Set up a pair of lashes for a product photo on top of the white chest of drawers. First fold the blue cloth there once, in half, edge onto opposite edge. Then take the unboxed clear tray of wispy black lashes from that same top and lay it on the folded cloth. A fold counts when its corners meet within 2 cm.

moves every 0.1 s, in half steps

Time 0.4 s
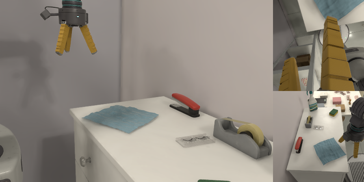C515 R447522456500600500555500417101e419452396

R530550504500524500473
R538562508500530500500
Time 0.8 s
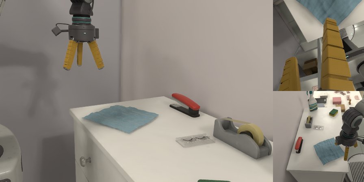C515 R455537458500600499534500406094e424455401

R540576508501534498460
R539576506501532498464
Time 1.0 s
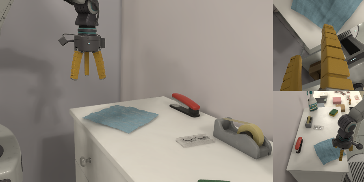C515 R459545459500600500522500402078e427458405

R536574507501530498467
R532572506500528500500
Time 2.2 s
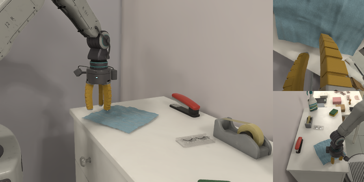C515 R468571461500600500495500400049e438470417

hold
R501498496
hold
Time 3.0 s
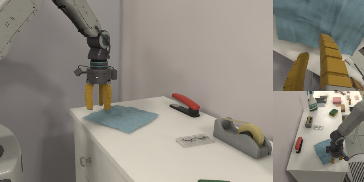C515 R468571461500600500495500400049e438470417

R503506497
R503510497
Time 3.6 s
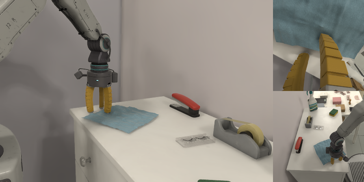C515 R468574461500600500495500400049e439471418

R500510497
R501500498
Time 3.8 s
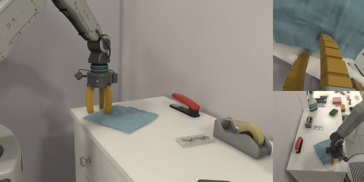C515 R468575461500600500495500400049e440471418

hold
R501500498
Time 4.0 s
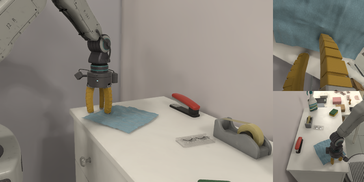C515 R468574461500600500495500400049e440471418

hold
hold
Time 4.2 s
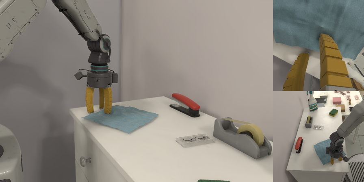C515 R468574461500600500495500400049e440471418

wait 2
R500502497
R500504497500500500460
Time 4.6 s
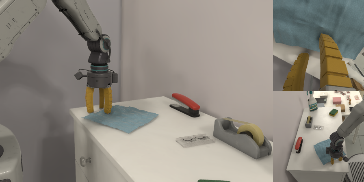C515 R468575461500600500495500400049e440471418

R500504497500500500460
R501502498500500500460
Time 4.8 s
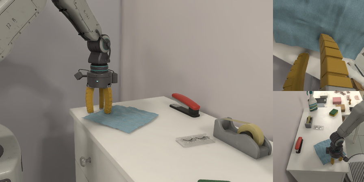C515 R468575461500600500495500400048e440471418

hold
R501504498500500500460
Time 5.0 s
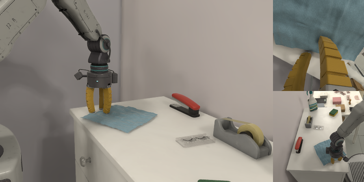C515 R468575461500600500495500400038e440471418

R501502498500500500466
R500502497
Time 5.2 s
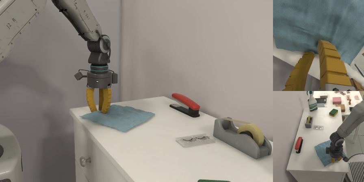C515 R468575461500600500495500400017e440471418

R501502498
R501504498
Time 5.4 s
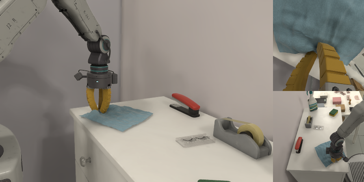C515 R468575461500600500495500400005e440471418

R501504498
R501506498
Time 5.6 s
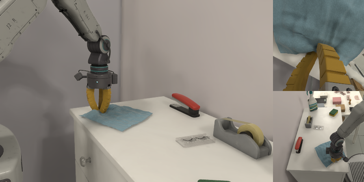C515 R468575461500600500495500400004e440471418

hold
hold
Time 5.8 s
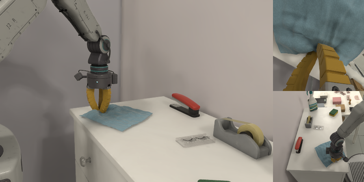C515 R468575461500600500495500400003e440471418

hold
hold
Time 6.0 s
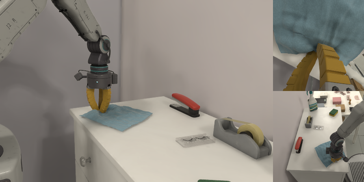C515 R468575461500600500495500400003e440471418

R504494495
R508478494
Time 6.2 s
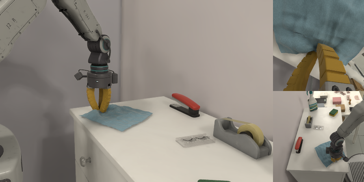C515 R468574460500600500495500400003e440471418

R516458490
R523444485499500502500
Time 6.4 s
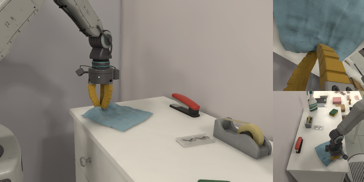C515 R470571460500600500495500400003e439469416

R529440480
R536444475
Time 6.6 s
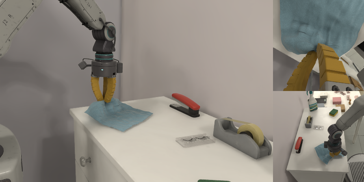C515 R474563457500600500495500400003e439467413

R546456470
R554472467
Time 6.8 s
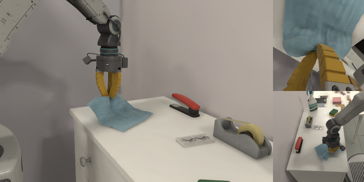C515 R477559455500600500495500400003e440466410

R555498465
R554520467
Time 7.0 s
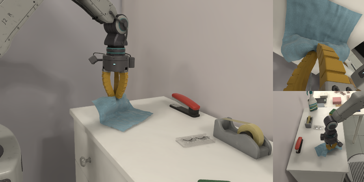C515 R484559450500600499495499400003e443466408

R547536469
R540540474
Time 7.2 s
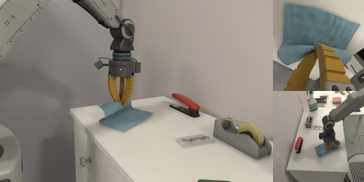C515 R489563447499600499495499400003e447468408

R531542479
R526542485
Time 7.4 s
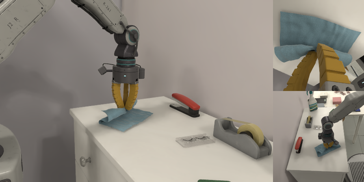C515 R492568445499600499495499400003e450471408

R517536488
R512528492
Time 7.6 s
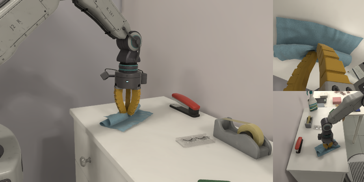C515 R494571444499600499495499400003e452473409

R507514495
hold
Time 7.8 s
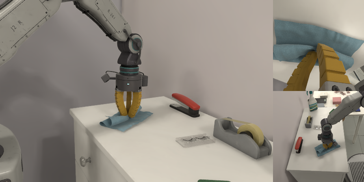C515 R495573444499600499495499400003e453474409

R500500497
hold
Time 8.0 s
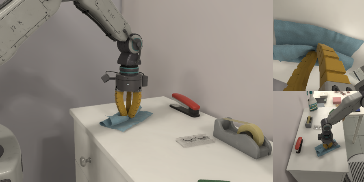C515 R495573444500600500495499400003e453474409

hold
hold
R500500500500500500520
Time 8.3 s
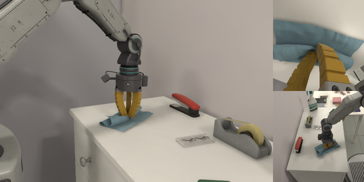C515 R495573444500600500495500400003e453474409

hold
hold
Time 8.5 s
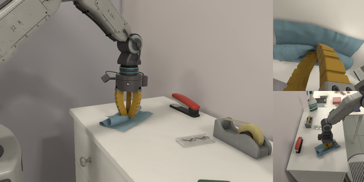C515 R495573444500600500495500400003e453474409

hold
hold
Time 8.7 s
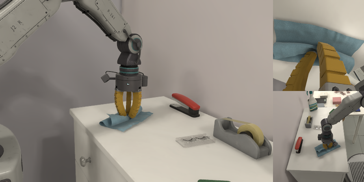C515 R494573444500600500495500400010e453474409

hold
hold
